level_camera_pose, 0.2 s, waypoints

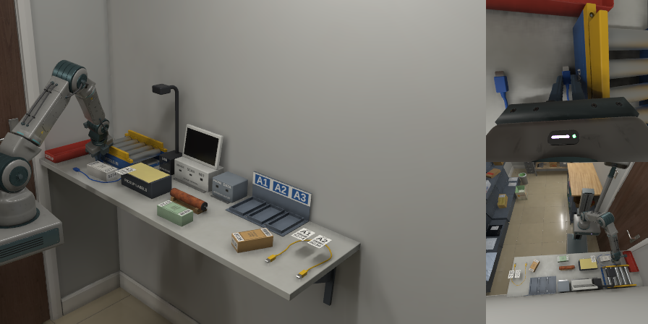R -583 890 2131, -13 88 45, 63 -28 72, 15. Base. Camera 913, 2 38 93, 100 -5 0
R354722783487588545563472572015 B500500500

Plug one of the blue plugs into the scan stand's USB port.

R353715782488588545564472572000
